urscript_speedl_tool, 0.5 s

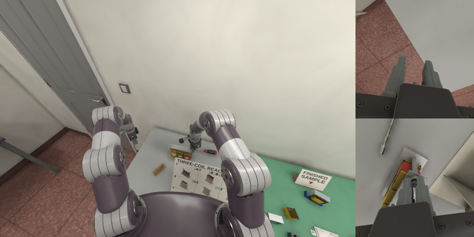R 107 748 434, 0 100 0, 43 0 -90, 9. L -314 735 491, 0 100 0, 51 0 -86, 31. Base. Camera 905, 0 71 70, 100 0 0

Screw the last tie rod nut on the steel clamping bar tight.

speedl(in_tool([0.000, -0.001, 0.000, 0.00, 0.00, 2.01]), a=5) # right
rq_move(255) # right
speedl(in_tool([0.000, 0.000, 0.000, 0.00, 0.00, 0.00]), a=5) # left
rq_move(172) # left
set_base([0.000, 0.000, 0.000])
